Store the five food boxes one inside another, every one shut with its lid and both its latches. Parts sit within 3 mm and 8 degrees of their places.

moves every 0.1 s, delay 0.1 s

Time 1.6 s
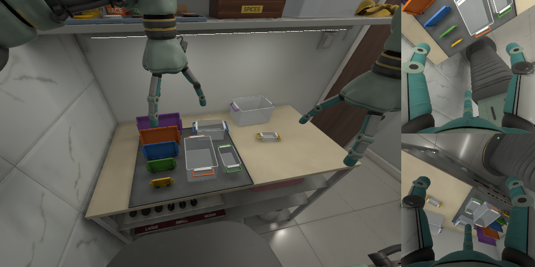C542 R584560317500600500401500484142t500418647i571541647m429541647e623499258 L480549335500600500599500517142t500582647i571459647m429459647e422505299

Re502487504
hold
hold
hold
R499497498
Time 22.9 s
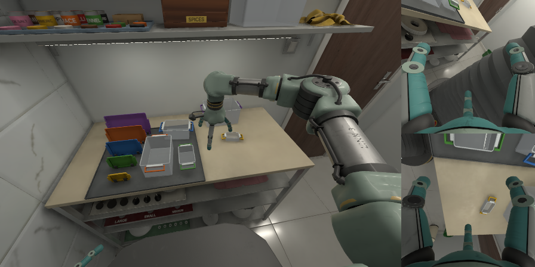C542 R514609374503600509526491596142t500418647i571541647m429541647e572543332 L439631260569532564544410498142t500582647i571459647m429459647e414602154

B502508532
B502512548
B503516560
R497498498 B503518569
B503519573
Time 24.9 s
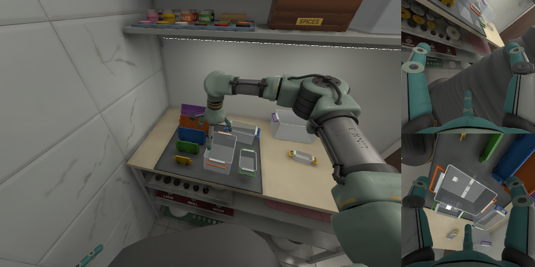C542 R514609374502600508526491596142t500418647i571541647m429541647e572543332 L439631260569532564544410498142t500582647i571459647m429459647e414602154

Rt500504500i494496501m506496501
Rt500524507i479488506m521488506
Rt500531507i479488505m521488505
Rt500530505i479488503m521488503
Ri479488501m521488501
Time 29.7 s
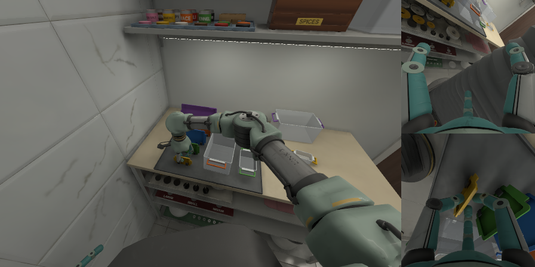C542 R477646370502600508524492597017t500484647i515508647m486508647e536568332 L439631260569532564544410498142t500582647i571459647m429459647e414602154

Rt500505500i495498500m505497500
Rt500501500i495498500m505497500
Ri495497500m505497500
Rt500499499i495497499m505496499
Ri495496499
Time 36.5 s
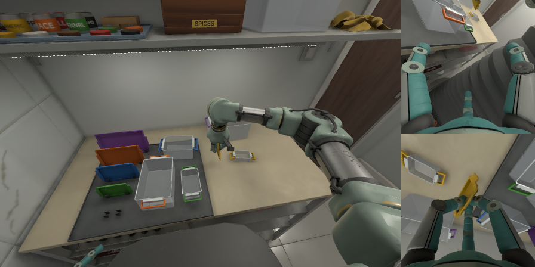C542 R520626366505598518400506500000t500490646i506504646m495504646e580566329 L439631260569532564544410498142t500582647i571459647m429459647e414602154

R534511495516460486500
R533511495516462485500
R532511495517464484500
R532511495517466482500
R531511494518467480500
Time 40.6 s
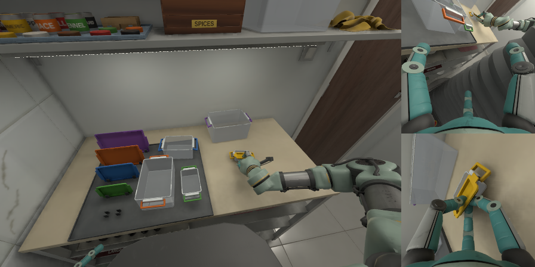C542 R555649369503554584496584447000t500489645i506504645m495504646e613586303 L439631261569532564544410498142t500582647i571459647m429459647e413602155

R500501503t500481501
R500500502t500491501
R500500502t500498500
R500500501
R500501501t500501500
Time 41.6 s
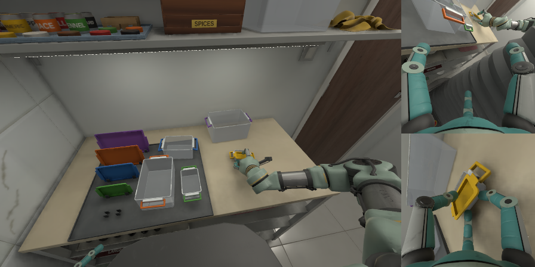C542 R555651371503554584496584446044t500470646i526515646m474515647e612587303 L439631261569532564544410498142t500582647i571459647m429459647e413602155

R500495477500499499500
R500491476
R500485483
R500480493e504491500
R500482505e502489504
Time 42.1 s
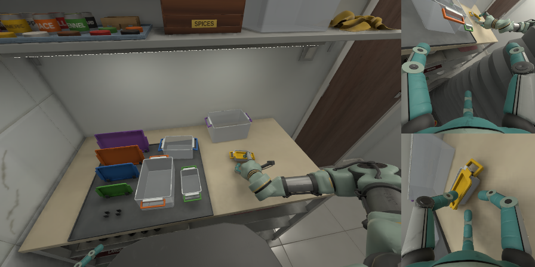C542 R555650364503554584497584446044t500470646i526515646m474515647e615588301 L439631261569532564544410498142t500582647i571459647m429459647e413602155

R501488514e498490507
R501495519
R501497520
R501498516
R501499512
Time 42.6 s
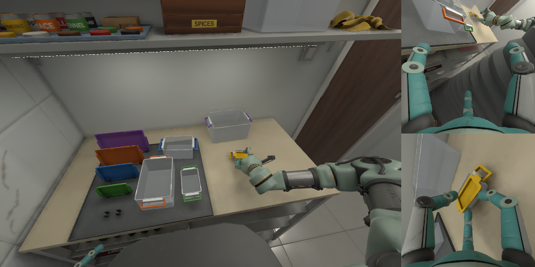C542 R555645368503554584498584446044t500470646i526515646m474515647e615584303 L439631261569532564544410498142t500582647i571459647m429459647e413602155

R500500507
R500501503
R499501498
R499498493
R499487488
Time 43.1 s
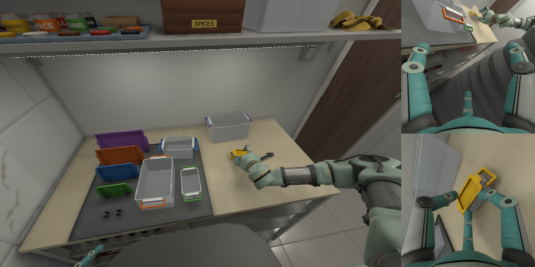C542 R555646372503554584498584446044t500470646i526515646m474515647e614584304 L439631261569532564544410498142t500582647i571459647m429459647e413602155

R500475485
R500468486
R500467490
R500476494
hold
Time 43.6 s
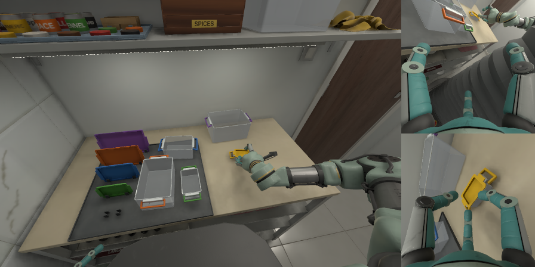C542 R555638367503554584498584446044t500470646i526515646m474515647e617581302 L439631261569532564544410498142t500582647i571459647m429459647e413602155

hold
hold
hold
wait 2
R503499503498499502500t500494500i505503500m495503500
R507499507495499505500
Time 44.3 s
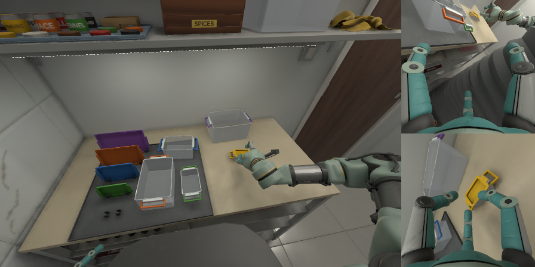C542 R555635367503554584498584446044t500470646i526515646m474515647e617580302 L439631261569532564544410498142t500582647i571459647m429459647e413602155

R513499513490498509500t500495500
R517499516486497513500
R520500519484496515500i501501500
R521500520483495517500
R521501521482495517500
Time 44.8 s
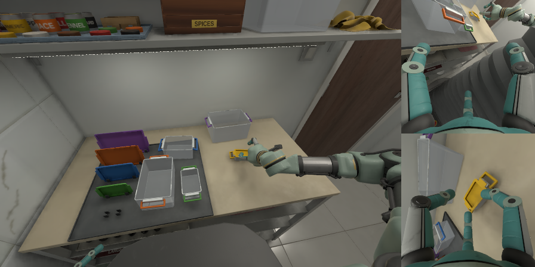C542 R559636371494564576490576435056t500464646i531518646m469518647e622573299 L439631261569532564544410498142t500582647i571459647m429459647e413602155

R520502521482495517500
R519505520482496517500
R517508519483497516500e496480509
R514508516485498513500
R511505513489498510500
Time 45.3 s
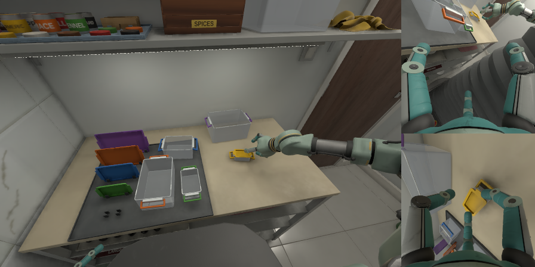C542 R566639378476577559480556420056t500464646i531518646m469518647e625564297 L439631261569532564544410498142t500582647i571459647m429459647e413602155

R506502508493499506500
hold
hold
hold
hold
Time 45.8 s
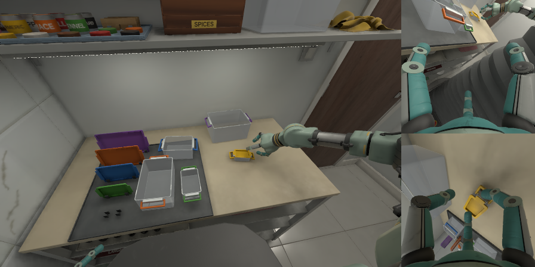C542 R569641382466580549476543413056t500464646i531518646m469518647e623562300 L439631260569533564544410498142t500582647i571459647m429459647e413602155

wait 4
R499498499
hold
hold
R499505499
R500512499
R500518499
R500519499
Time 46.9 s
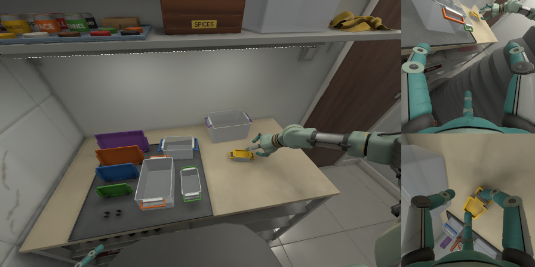C542 R569643382466580549476543413056t500464646i531518646m469518647e622562301 L439631261569532564544410498142t500582647i571459647m429459647e413602155

R500517499
R500514499
R499509499
R499504499
hold
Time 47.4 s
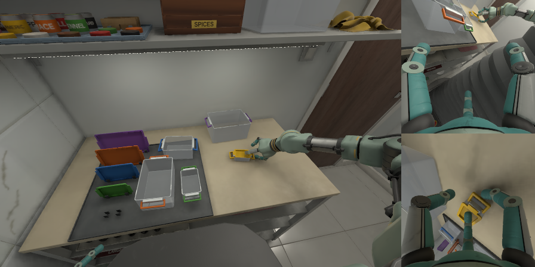C542 R569650382466580549476543413056t500464646i531518646m469517647e621566302 L439631260569533564544410498142t500582647i571459647m429459647e413602155

hold
R500499498t500504500i497498500m504499500
R499499497500500498500t500512500i490494500m511495500
R497498496500499491500t500512500i490494500m511495500
R495496496499499484500t500512500i490494500m512495500e491492512
R493494497499500478500t500501500i498499499m504501499
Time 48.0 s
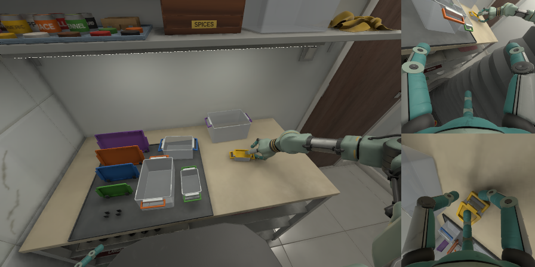C542 R569650382467581549477543413041t500474647i526514647m473512647e621566302 L439631261569532564544410498142t500582647i571459647m429459647e413602155

R492494498499500475500t500500498i494498497m506501497
R492494499499501474500t500503497i491497495m509500496
R492494499499500474500t500505498i490496496m509498497
R492495498500500478500m507499498
R492496498500500482500t500500501i497500500m503501500
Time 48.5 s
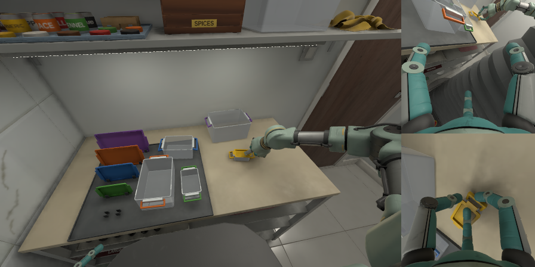C542 R567648381491588547490546412028t500479644i521510645m480509644e614562310 L439631261569533564544410498142t500582647i571459647m429459647e413602155

R494498497500500488500t500501500i497500500m503500499
R495499498500500492500t500502500i496500500m504499499
R497500498t500504499i494499499m506498499
Ri494498498m506498498
Rt500502499i494499498m506498498
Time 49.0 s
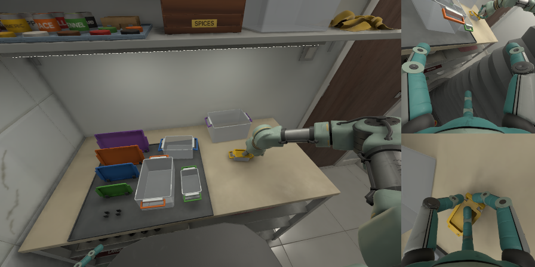C542 R566647381509588547500547412019t500483644i517507644m484507644e608561315 L439631260569532564544410498142t500582647i571459647m429459647e413602155

hold
R500500499m503500499
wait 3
R500499499
R500498499t500495501i502504501m498503500
R500495499t500486503i511509503m489508503
R500491499t500481503i517512504m482511504
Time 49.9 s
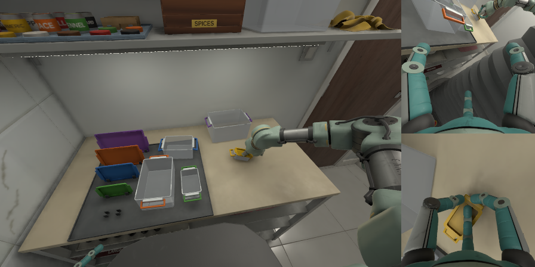C542 R565647381510588547500547412015t500484643i514505643m487506643e608561315 L439631261569532564544410498142t500582647i571459647m429459647e413602155

R500483499t500485502i515510503m484510503
R500477499m489507502
R500474499m495503500
R500476499t500499500
R500483499
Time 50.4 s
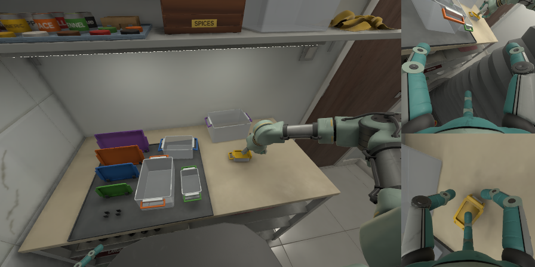C542 R565641380510588547500547412056t500464647i531518646m468518647e609558314 L439631260569532564544410498142t500582647i571459647m429459647e413602154

R500490499
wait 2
Rm501500500
hold
R496495499500500498500
R490489499501500495500
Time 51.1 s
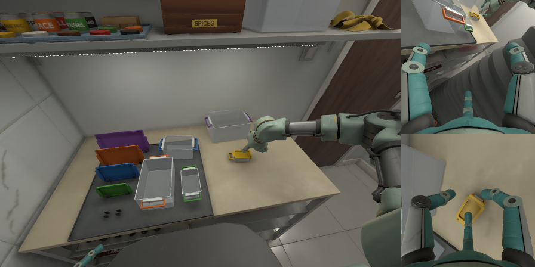C542 R565638380509588547500547412056t500464646i531518646m468519646e610556314 L439631260569532564544410498142t500582647i571459647m429459647e413602154

R477487500501499490500
R460490501500498485500
R447498501500497481500
R440507502500497479500e419498542
R445514501500497481500
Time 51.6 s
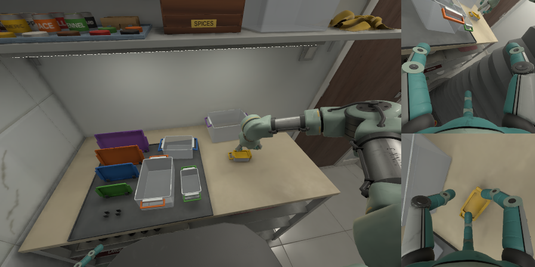C542 R556635381520586547508547412056t500464646i531518646m469518646e598553322 L439631261569533564544410498142t500582647i571459647m429459647e413602155

R457518501500498484500
R474515500499498489500
R487510499
hold
hold
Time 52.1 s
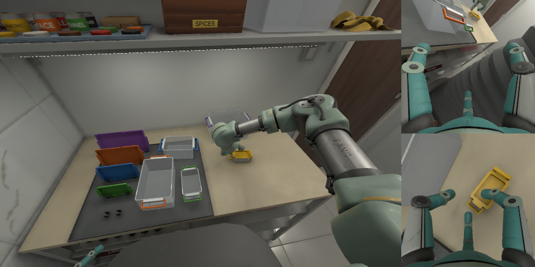C542 R541641381536580547520543412056t500464646i531518646m469518646e575556332 L439631260569532564544410498142t500582647i571459647m429459647e414602154

hold
R501499499
hold
hold
R502499499
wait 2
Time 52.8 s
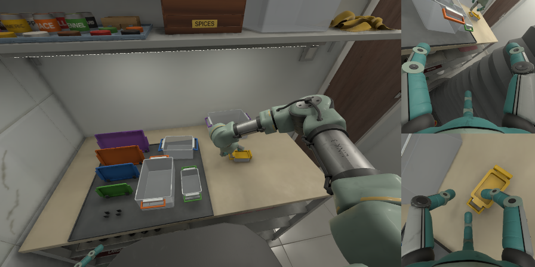C542 R540641381536580547521543412056t500464646i531518646m469518646e575556332 L439631260569532564544410498142t500582647i571459647m429459647e414602154

hold
hold
R501505499501501500500
R502512499
R502518499
R501520499
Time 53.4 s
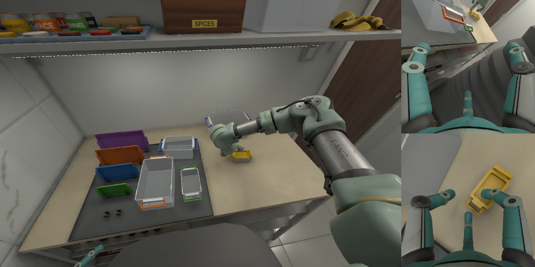C542 R541643382537580548520543412056t500464646i531518646m469518646e574557332 L439631260569532564544410498142t500582647i571459647m429459647e414602154

R500517499
R500514499
R500509499
hold
R501501499
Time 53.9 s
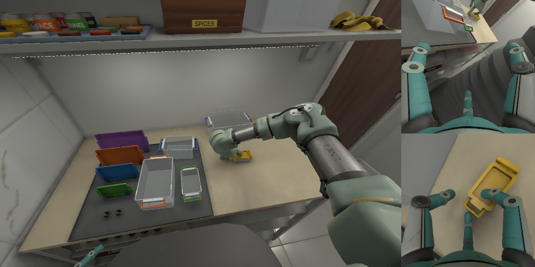C542 R541650381537580548520543412056t500464646i532518646m469519646e573562332 L439631260569532564544410498142t500582647i571459647m429459647e414602154

hold
hold
R502501498500500501500t500508500i492497500m507496500
R502500497500500503500t500512500i489495500m510494500
R504499496500500509500t500512500m510494500
R505497497500500517500t500512500i488496500m499500500
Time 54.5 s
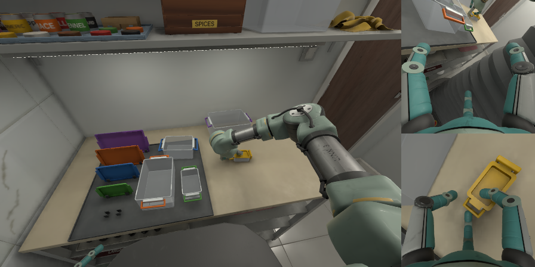C542 R541650382537580548520543412050t500468647i531515647m472517646e573563332 L439631260569532564544410498142t500582647i571459647m429459647e414602155

R508495497500500522500t500505500i487497500
R509495497500500525500t500504500i491500500
R509495497499499526500t500501499i495503498m508496498
R509496497499499526500t500504497i494502496m514494496
R508497497500499523500t500506497i492500496m516492495
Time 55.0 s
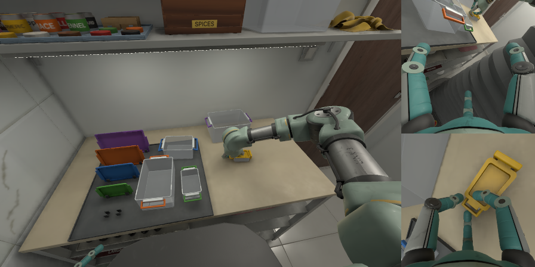C542 R542648381515587547508547412031t500482646i520506646m472514647e589562327 L439631260569532564544410498142t500582647i571459647m429459647e413602155

R508498497500500519500i494500498m512495496
R507499497501500513500t500499500i498502500m504500499
R506500497500500508500t500500501i498502501m503501501
Rm502501501
R503501498500500502500
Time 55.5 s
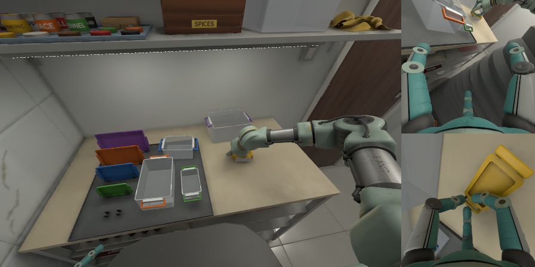C542 R544648380494588547497547412017t500486644i516507643m483507643e601564320 L439631260569532564544410498142t500582647i571459647m429459647e413602155

hold
Ri499502500
hold
hold
R501500498t500498500i500503500m502503500
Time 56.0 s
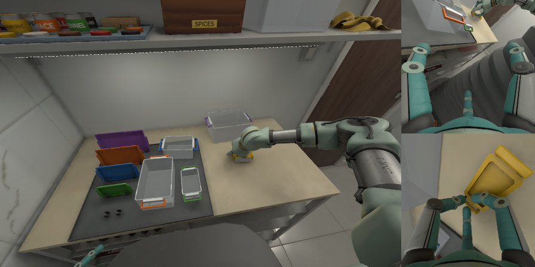C542 R545648380492588548496547412017t500487645i515506644m482507644e603564319 L439631261569532564544410498142t500582647i571459647m429459647e413602155

R501499498t500490501i507507502m495506501
R501496498t500481502i513511503m489510502
R501492499t500481502i514511503m487510502
R501484499i514511502m490507501
R501478499i512510502
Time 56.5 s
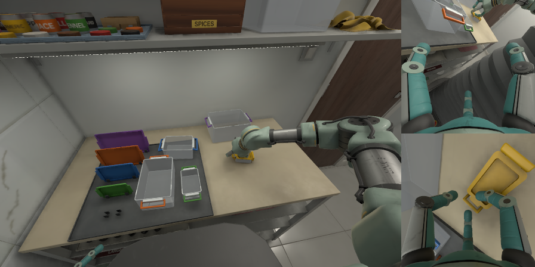C542 R544647379492588547496547412047t500467647i525513645m472516646e603563319 L439631260569532564544410498142t500582647i571459647m429459647e413602155

R500475499t500498500m498501500
R500476499i501501500
R500483499i498498500
R500490499i497498500
hold
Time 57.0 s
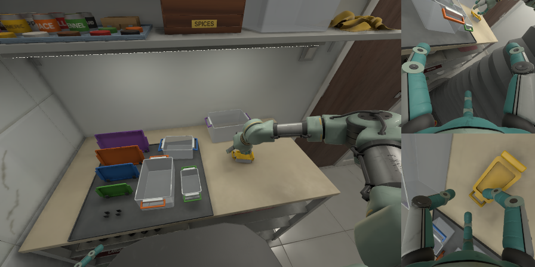C542 R545639379492588547496547412058t500464647i533519647m468518647e604559318 L439631260569532564544410498142t500582647i571459647m429459647e413602155

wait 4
R499498499
hold
hold
R499499499500501496500
R498500500499502492500
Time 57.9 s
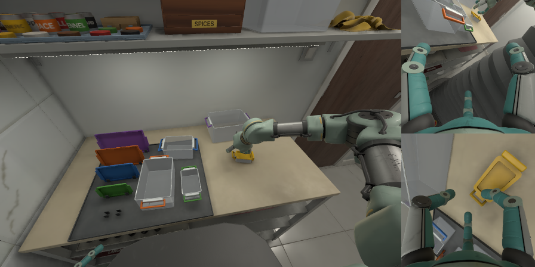C542 R544638379492588547496547412057t500464647i531518647m468518647e604558318 L439631260569532564544410498142t500582647i571459647m429459647e413602154

R497502501499503486500
R496503502499504482500
R495503502499504478500
R495503502499504476500
R496503502499505476500
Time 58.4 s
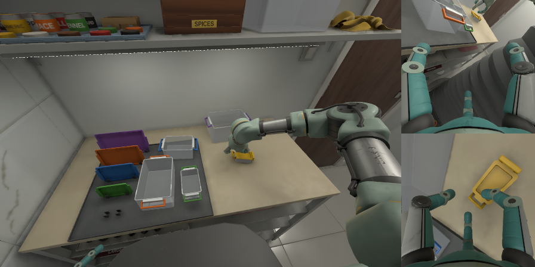C542 R544640380513588546502546411057t500464647i531518647m468518647e595557324 L439631260569532564544410498142t500582647i571459647m429459647e413602154

R496503502499505477500
R497502502499504481500e453497516
R497501501499503484500
R499500501500502490500
hold
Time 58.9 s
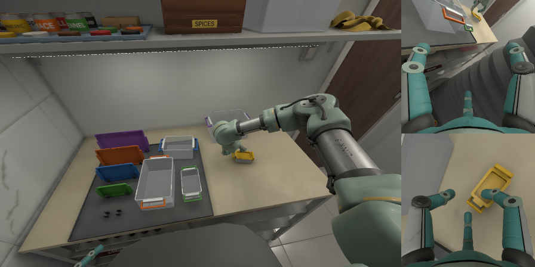C542 R543641381539582543510543410057t500464647i531518647m468518647e576555331 L439631260569532564544410498142t500582647i571459647m429459647e414602154

hold
hold
hold
hold
R501505498
R501511498
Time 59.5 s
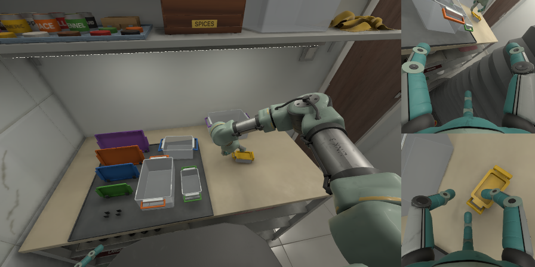C542 R543641381541580543510543410057t500464647i531518647m468518647e573555332 L439631260569532564544410498142t500582647i571459647m429459647e414602154

R502517498
R502519499500499500500
R502518499
R501515499
hold
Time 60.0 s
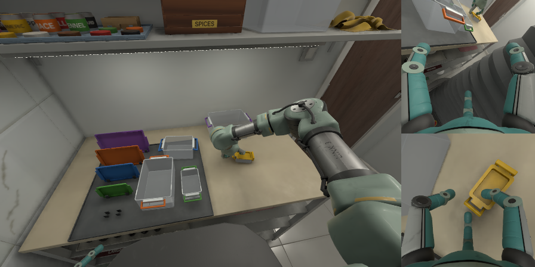C542 R544647381541580543511543410057t500464647i531518647m468518647e572560332 L439631260569532564544410498142t500582647i571459647m429459647e414602154

hold
hold
R501500499
hold
hold
R502501500
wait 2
Ri499502500
hold
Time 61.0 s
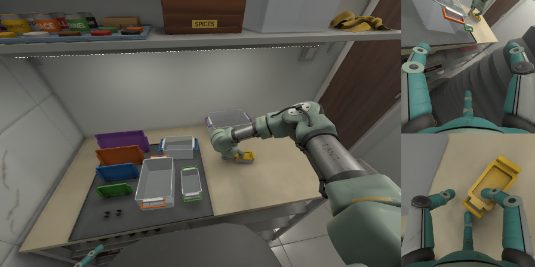C542 R544650381541580543511543410057t500464647i532517646m468518647e572562332 L439631260569532564544410498142t500582647i571459647m429459647e414602155

hold
R501500498500500501500t500509500i492497500m507496500
R502500497500500503500t500513500i490496500m510494500
R503499496501500509500t500513500i489496500m510494500
R505497496502500517500t500511500i488496500m511494500
R506495496502500522500t500506500i488497500m505498500
R508495496502500525500t500504500i494501500m505498500
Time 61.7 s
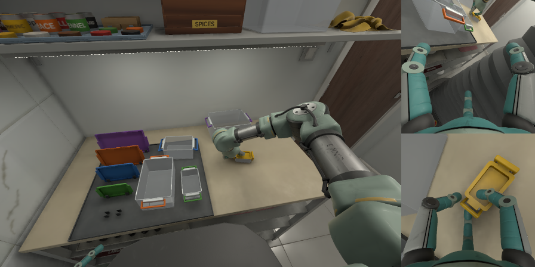C542 R544650381536582544508544411032t500479647i525510646m479512647e576561332 L439631260569532564544410498142t500582647i571459647m429459647e414602155

R508495497502500526500i493501500m500500499
R508496497502500526500t500503499i496503500m503498499
R507496496502500523500t500506497i493501498m508496496
R507498496502500519500t500508496i491499497m512493495
R506499496502500513500t500508496i492498496m512493494
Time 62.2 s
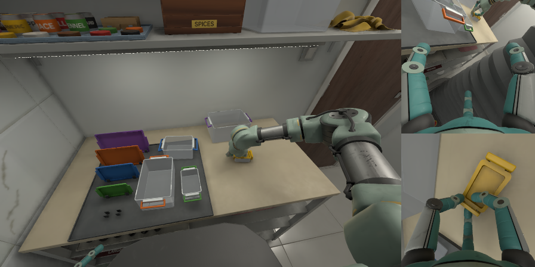C542 R546648380508589546493546412020t500484646i516506645m482511647e595562324 L439631260569532564544410498142t500582647i571459647m429459647e413602155

R505499497502500508500t500503499i497500499m506496497
R503499497501500504500
Ri498502500m506496497
Ri497502500m507496497
hold
